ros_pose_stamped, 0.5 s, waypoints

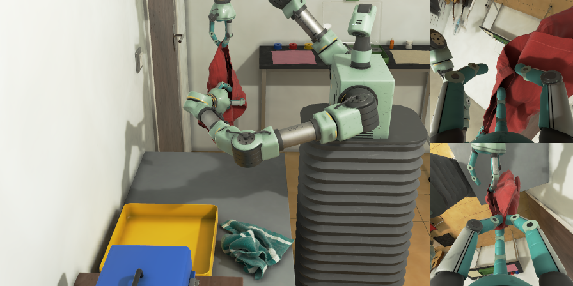R 498 -141 1309, 0 0 -100, 66 -75 0, 4, tips 0 -4 146, 6 9 147, -14 4 146. L 462 -87 1114, -44 -86 -26, 55 -3 -84, 55, tips 0 36 147, 31 -18 147, -31 -18 146. Base. Camera 326 1822 1891, 10 -89 -45, -100 -9 -2
right_pose: {position: {x: 0.4975, y: -0.1413, z: 1.3091}, orientation: {x: 0.935, y: 0.355, z: -0.002, w: 0.001}}
right_gripper: {position: 0.0037}
right_thumb: {thumb_x: 0.0000, thumb_y: -0.0045, thumb_z: 0.1461}
right_index: {index_x: 0.0059, index_y: 0.0089, index_z: 0.1466}
right_middle: {middle_x: -0.0139, middle_y: 0.0039, middle_z: 0.1458}
left_pose: {position: {x: 0.4619, y: -0.0875, z: 1.1144}, orientation: {x: 0.380, y: 0.696, z: -0.609, w: 0.015}}
left_gripper: {position: 0.0551}
left_thumb: {thumb_x: 0.0000, thumb_y: 0.0358, thumb_z: 0.1468}
left_index: {index_x: 0.0306, index_y: -0.0178, index_z: 0.1471}
left_middle: {middle_x: -0.0306, middle_y: -0.0179, middle_z: 0.1465}
base: {forward: 0.0000, left: 0.0000, turn_left: 0.000}

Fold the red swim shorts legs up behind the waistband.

right_pose: {position: {x: 0.4975, y: -0.1412, z: 1.3094}, orientation: {x: 0.935, y: 0.356, z: -0.002, w: 0.001}}
right_gripper: {position: 0.0364}
right_thumb: {thumb_x: 0.0000, thumb_y: 0.0233, thumb_z: 0.1251}
right_index: {index_x: -0.0265, index_y: -0.0155, index_z: 0.1141}
right_middle: {middle_x: 0.0215, middle_y: -0.0123, middle_z: 0.1169}
left_pose: {position: {x: 0.4812, y: -0.0746, z: 1.1203}, orientation: {x: 0.380, y: 0.696, z: -0.609, w: 0.015}}
left_gripper: {position: 0.0624}
left_thumb: {thumb_x: 0.0000, thumb_y: 0.0391, thumb_z: 0.1467}
left_index: {index_x: 0.0343, index_y: -0.0196, index_z: 0.1470}
left_middle: {middle_x: -0.0337, middle_y: -0.0198, middle_z: 0.1464}
base: {forward: 0.0001, left: 0.0002, turn_left: 0.001}
